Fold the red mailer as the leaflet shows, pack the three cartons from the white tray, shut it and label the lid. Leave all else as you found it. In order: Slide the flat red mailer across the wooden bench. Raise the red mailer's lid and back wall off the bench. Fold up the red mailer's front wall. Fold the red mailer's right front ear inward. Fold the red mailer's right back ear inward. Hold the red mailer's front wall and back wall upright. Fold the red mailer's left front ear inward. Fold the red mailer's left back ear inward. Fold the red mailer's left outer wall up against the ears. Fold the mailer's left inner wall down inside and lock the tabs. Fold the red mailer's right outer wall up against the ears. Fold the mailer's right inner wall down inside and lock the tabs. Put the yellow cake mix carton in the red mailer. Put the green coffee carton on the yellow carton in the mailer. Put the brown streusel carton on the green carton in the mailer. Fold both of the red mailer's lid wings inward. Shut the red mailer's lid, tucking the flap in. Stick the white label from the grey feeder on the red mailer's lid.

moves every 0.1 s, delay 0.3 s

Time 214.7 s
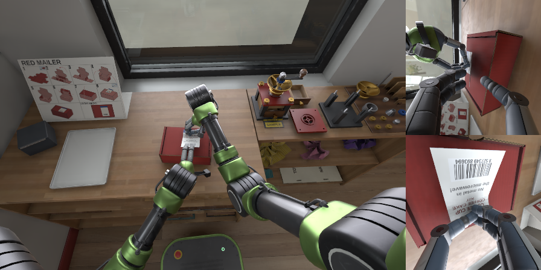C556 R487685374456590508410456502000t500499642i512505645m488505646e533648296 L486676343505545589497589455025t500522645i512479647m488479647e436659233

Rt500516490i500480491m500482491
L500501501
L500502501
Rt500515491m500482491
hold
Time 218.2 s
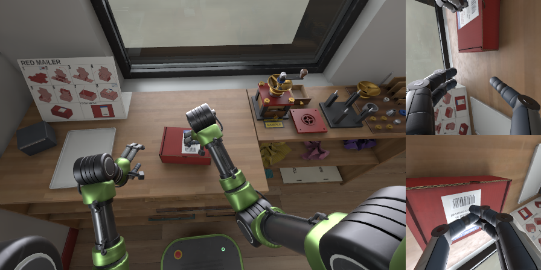C556 R486681355451585518413452491000t500502640i512501645m488502645e540656276 L439670336521561576484579441059t500539645i512462647m488463647e446658228

R500512498497501499500t500501500i500496499m500497499
Rt500495502i500501501m500502501
R501501499501500500500t500495502i500502501m500502501
R500494498504499501500
R500486498506498502500t500496501
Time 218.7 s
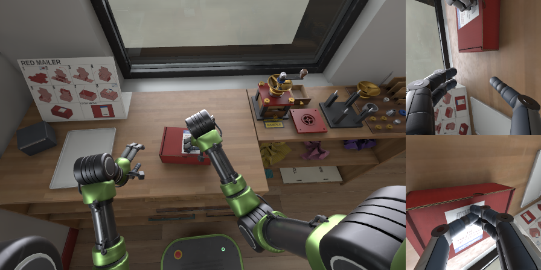C556 R486685354452586515412452494000t500500642i512503645m488504646e540656275 L439670336521561576484579441059t500539645i512462647m488463647e446658228

R500478498507498502500m500501500
R508474497507498502500t500491502i500506501m500506501
R517473497507498501500t500478504i500519502m500519502
R537473497508499499500t500473503i500524501m500523501
R556474498508499497500t500474501i500524500m500524500
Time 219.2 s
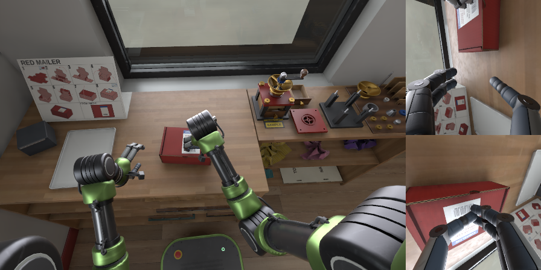C556 R486679353450584521414451488000t500496642i512505646m488506646e542657272 L439670336521561576484579441059t500539645i512462647m488463647e446658227

R571475498508499494500t500485500i500516500
R577477497506500492500i500509500
R560484497504500493500m500503499
R533492498i500501499
hold
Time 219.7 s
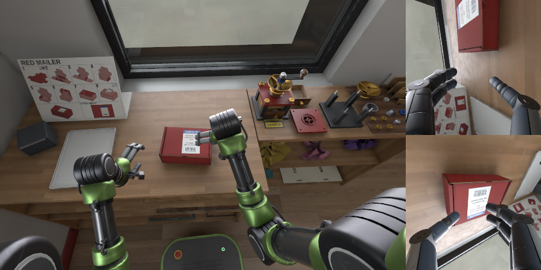C556 R510668353453583529412457481051t500465645i512533647m488533647e548659265 L439670336521561576484579441059t500539645i512462647m488463647e446658227

Rt500501500
R500499499i500499500m500499500
hold
hold
hold
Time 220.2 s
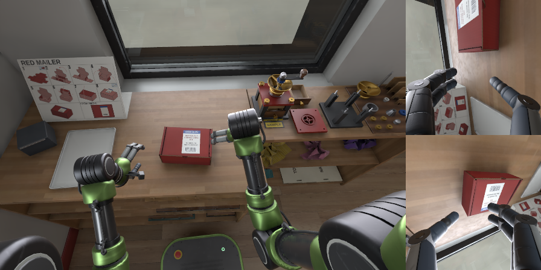C556 R518666352456585530410461481051t500465645i512533647m488534647e550659264 L439670336521561576484579441059t500539645i512462647m488463647e446658227

L500499498
hold
hold
hold
hold
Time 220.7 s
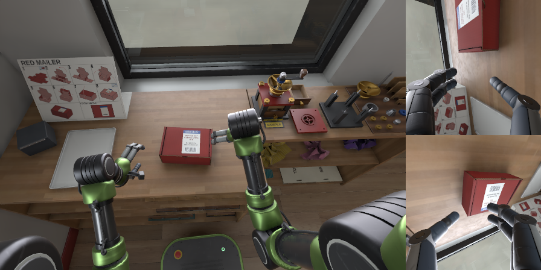C556 R518666352456585530410461481050t500466645i512533647m488533647e550659264 L439670336521561576484579441059t500539645i512462647m488463647e446658227

hold
hold
hold
hold
hold
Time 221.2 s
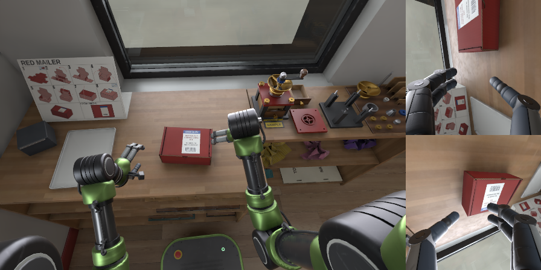C556 R518666352456585530410461481050t500466645i512533647m488533647e550659264 L439670336521561576484579441059t500539645i512462647m488463647e446658227

done
